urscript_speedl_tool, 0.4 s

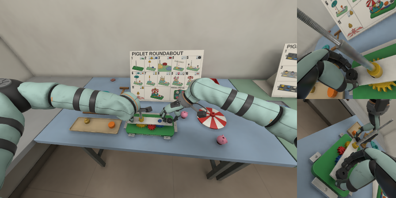R 80 413 308, 0 100 0, -99 0 13, 30, tips 12 18 104, 20 60 105, 6 60 105. L -109 412 328, 0 100 0, 39 0 -92, 30, tips 13 -18 105, 20 -61 105, 6 -61 105. Base. Head 11 26. Camera 468, -3 67 74, 100 5 0

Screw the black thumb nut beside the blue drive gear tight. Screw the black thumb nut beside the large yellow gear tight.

speedl(in_tool([0.000, 0.000, 0.000, 0.00, 0.00, 0.00]), a=5) # right
rq_move(174) # right
set_thumb([0.004, 0.008, 0.000]) # right
set_index([0.000, -0.007, 0.000]) # right
set_middle([-0.001, -0.007, 0.000]) # right
speedl(in_tool([0.000, 0.000, 0.000, 0.00, 0.00, 0.00]), a=5) # left
rq_move(185) # left
set_thumb([0.000, -0.015, 0.000]) # left
set_index([-0.001, 0.009, 0.000]) # left
set_middle([0.000, 0.010, 0.000]) # left
set_base([0.000, 0.000, 0.000])
set_head([0.00, 0.00])
